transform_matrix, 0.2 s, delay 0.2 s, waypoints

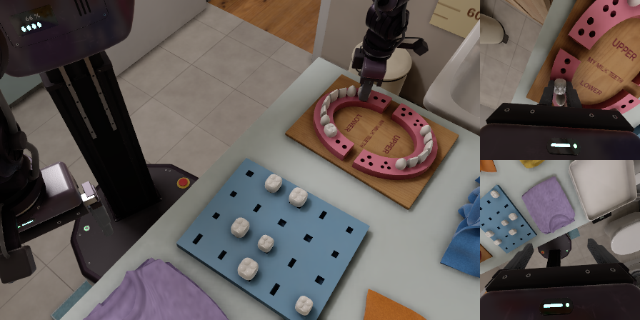R 487 -134 332, 1 1 -100, 1 -100 -1, 110. L 279 573 47, 0 0 -100, 74 -67 0, 23. Base. Camera 788 -42 831, -50 27 -82, 49 87 -1
right matrix: 1.000 0.005 0.007 0.487 0.005 -1.000 0.006 -0.134 0.007 -0.006 -1.000 0.332; gripper: 0.110
left matrix: 0.671 0.742 0.000 0.279 0.742 -0.671 0.001 0.573 0.001 -0.001 -1.000 0.047; gripper: 0.023
base: 0.000 0.000 0.000

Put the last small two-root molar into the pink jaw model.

right matrix: 1.000 0.004 0.005 0.487 0.004 -1.000 0.004 -0.133 0.005 -0.004 -1.000 0.332
left matrix: 0.668 0.744 -0.001 0.280 0.744 -0.668 0.002 0.573 0.000 -0.002 -1.000 0.046; gripper: 0.000
base: 0.000 0.000 0.001
